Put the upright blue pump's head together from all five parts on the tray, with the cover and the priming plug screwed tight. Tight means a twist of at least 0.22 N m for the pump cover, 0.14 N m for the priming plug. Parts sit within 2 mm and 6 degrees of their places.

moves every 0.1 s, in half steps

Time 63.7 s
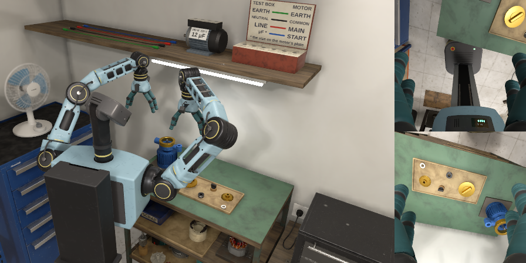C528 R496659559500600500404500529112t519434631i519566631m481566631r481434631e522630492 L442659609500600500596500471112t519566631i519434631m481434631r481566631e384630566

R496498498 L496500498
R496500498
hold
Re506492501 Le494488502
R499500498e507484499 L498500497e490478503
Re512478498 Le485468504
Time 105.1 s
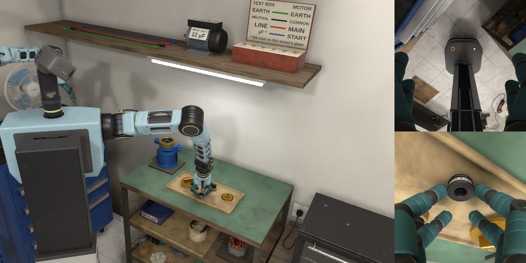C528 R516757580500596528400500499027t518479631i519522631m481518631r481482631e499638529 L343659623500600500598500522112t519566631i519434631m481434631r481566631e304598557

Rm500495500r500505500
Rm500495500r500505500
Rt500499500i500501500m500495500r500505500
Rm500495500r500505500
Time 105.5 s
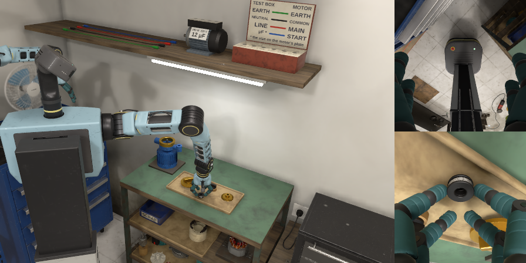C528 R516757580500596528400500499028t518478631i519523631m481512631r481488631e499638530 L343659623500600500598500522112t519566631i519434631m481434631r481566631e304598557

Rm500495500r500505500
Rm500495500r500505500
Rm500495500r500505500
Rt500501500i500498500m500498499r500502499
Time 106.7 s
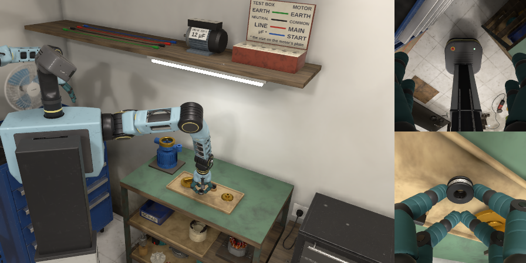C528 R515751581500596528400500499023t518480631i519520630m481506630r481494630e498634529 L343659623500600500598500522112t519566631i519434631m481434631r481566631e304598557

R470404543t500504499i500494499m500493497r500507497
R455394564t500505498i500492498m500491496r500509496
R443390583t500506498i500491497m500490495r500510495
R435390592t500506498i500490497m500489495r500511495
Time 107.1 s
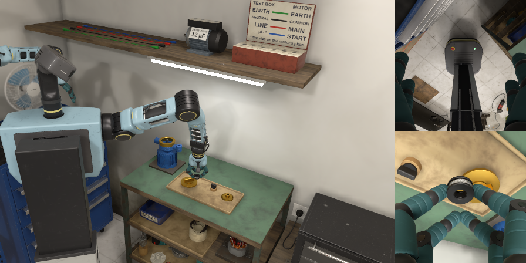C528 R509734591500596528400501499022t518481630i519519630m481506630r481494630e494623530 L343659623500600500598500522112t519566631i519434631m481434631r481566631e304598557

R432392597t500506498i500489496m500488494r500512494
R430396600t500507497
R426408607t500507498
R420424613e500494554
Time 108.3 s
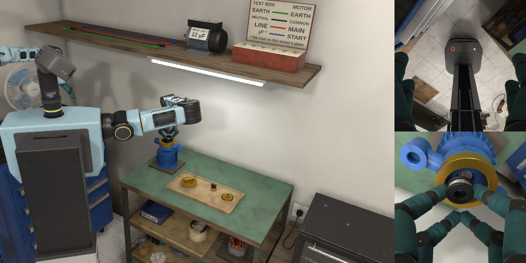C528 R471714647499596526400500497021t518482630i519519630m481506630r481494630e498642561 L343659624500600500598500522112t519566631i519434631m481434631r481566631e304598557

R477502538e487666522
hold
hold
hold
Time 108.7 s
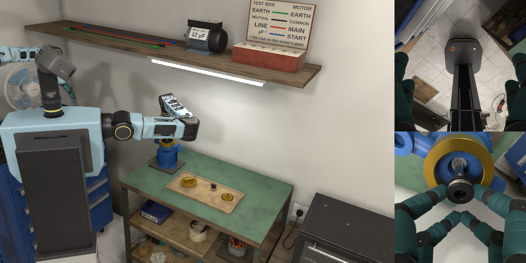C528 R470714651500596527400500499021t518482630i519519630m481506630r481494630e496662563 L343659623500600500598500522112t519566631i519434631m481434631r481566631e304598557

hold
hold
R499500497
R500504496
R500508496
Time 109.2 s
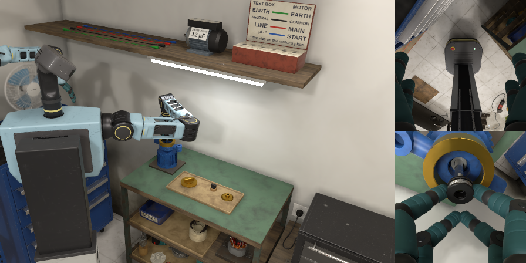C528 R470715651500596527400500498021t518482630i519519630m481506630r481494630e496663563 L343659623500600500598500522112t519566631i519434631m481434631r481566631e304598557

R500510493
R500510493
R501510494500502500500
R500510496
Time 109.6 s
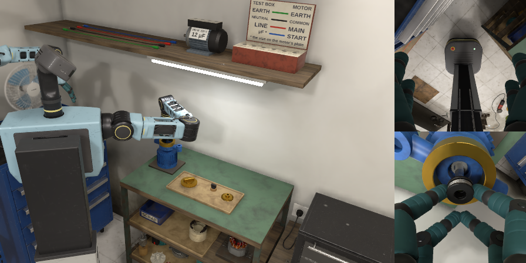C528 R470717650500596527400500499021t518482630i519519630m481506630r481494630e496663563 L343659623500600500598500522112t519566631i519434631m481434631r481566631e304598557

R500510496
R498510496
R498510496
R498510496
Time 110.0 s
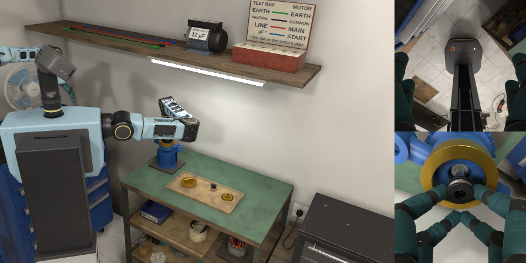C528 R470719650500596527400500499021t518482630i519519630m481506630r481494630e496664563 L343659623500600500598500522112t519566631i519434631m481434631r481566631e304598557

R500510496
R500508496
hold
R498502496
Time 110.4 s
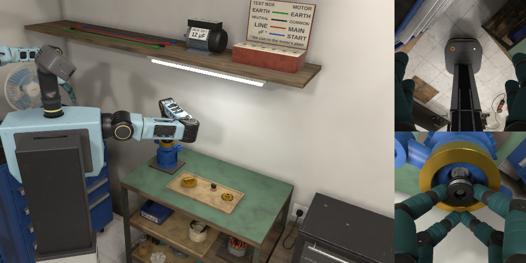C528 R470720650500596527400500499021t518482630i519519630m481506630r481494630e496664563 L343659623500600500598500522112t519566631i519434631m481434631r481566631e304598557

hold
hold
hold
Rt500505499i500492498m500491496r500509496
R500494496t500502500i500497500m500497499r500503499
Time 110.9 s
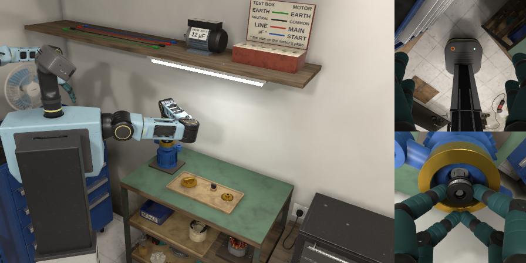C528 R470721650500596527400500499022t518481631i519519630m481506630r481494630e496665563 L343659623500600500598500522112t519566631i519434631m481434631r481566631e304598557

R500492496t500499500i500501500m500501500r500499500
R500486496t500497500i500503500m500503500r500497500
R499468495t500495500i500505500m500505500r500495500
R502452492500502500500t500493500i500507500m500515500r500485500
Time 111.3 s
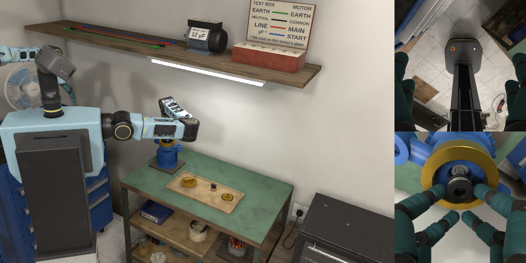C528 R470718650500596527400500499030t518477631i519523631m481510631r481490631e496663563 L343659623500600500598500522112t519566631i519434631m481434631r481566631e304598557

R513452482500504500500r500486500e510468487
R523464474500506500500t500499500i500501500r500489500e508502475
R531476465500508500500t500503500i500497500m500505500e503538467
R535484461500508500500
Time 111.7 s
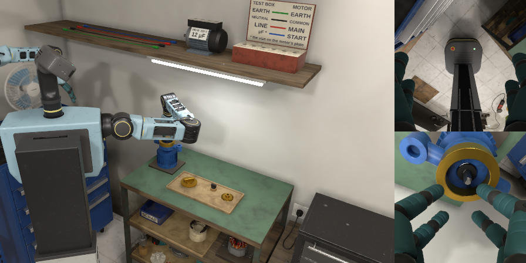C528 R473712647500596528400500503033t518475631i519525631m481522631r481477631e497663560 L342659623500600500598500522112t519566631i519434631m481434631r481566631e304598557

R549488450498514499500
R570492430498526499500
R592496409496540500500
R605502395496554500500
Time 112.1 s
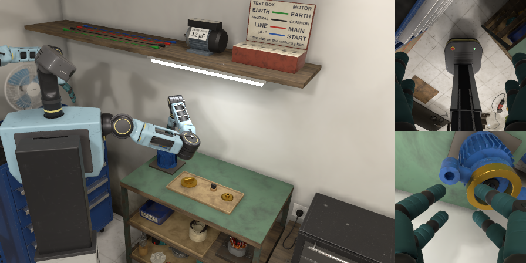C528 R485711636503596527402499517031t518477631i519523631m481523631r481477631e496676550 L343659623500600500598500522112t519566631i519434631m481434631r481566631e304598557

R610508391494566499500
R610516391493578500500
R608524394492590502500
R607534396492602502500
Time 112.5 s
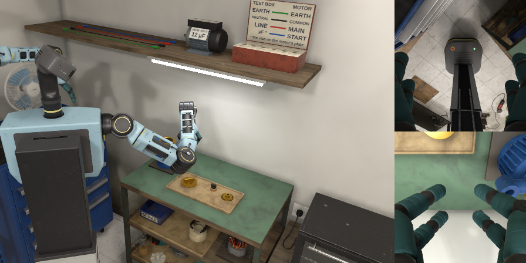C528 R503713619512597521418498557031t518477631i519523631m481523631r481477631e492686537 L343659623500600500598500522112t519566631i519434631m481434631r481566631e304598557

R603544399491612504500
R602554400492618505500
R599562401494618506500
R598566403494612506500
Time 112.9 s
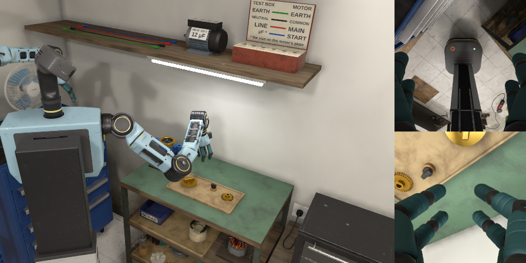C528 R521722602517598507469498595031t518477631i519523631m481523631r481477631e487691530 L343659623500600500598500522112t519566631i519434631m481434631r481566631e304598557

R598566403495602504500
R597566404498592503500e487512487
R597566404498580503500
R598566403499568502500
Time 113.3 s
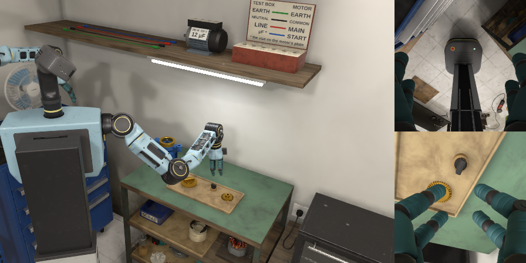C528 R537733587515599498519500598031t518477631i519523631m481523631r481477631e484694528 L343659623500600500598500522112t519566631i519434631m481434631r481566631e304598557

R593568407499556502500
R582568418500544500500
R562568435500532500500
R539562458501520498500
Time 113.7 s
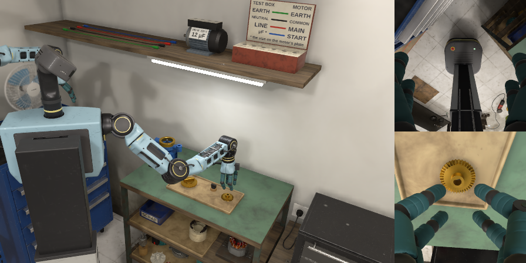C528 R549742575512599495541500591031t518477631i519523631m481523631r481477631e485694528 L343659623500600500598500522112t519566631i519434631m481434631r481566631e304598557

R521552477
R506532490
R500516496
hold
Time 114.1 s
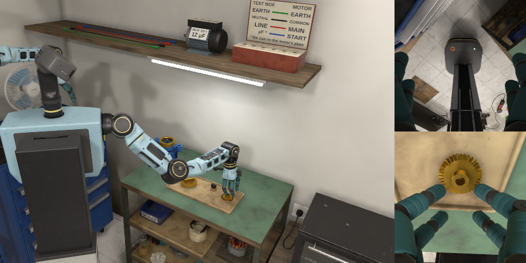C528 R552749572512599494545500589031t518477631i519523631m481523631r481477631e484694529 L343659623500600500598500522112t519566631i519434631m481434631r481566631e304598557

R498502499500502500500
R498500499
hold
hold
R499502497t500503500i500495499m500495499r500505499
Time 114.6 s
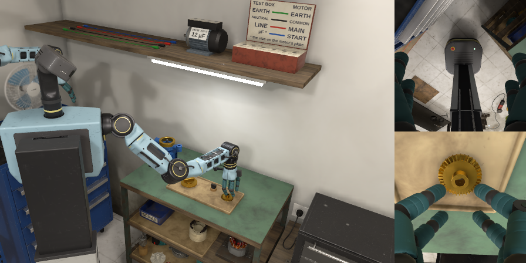C528 R552749573512599494546500589031t518477631i519523631m481523631r481477631e484694529 L343659623500600500598500522112t519566631i519434631m481434631r481566631e304598557

R499506497t500501500i500499500m500499500r500501500
R499510497t500502499i500496499m500496499r500504499
R501512498t500499501i500501501m500502501r500499501
R501512498t500499501
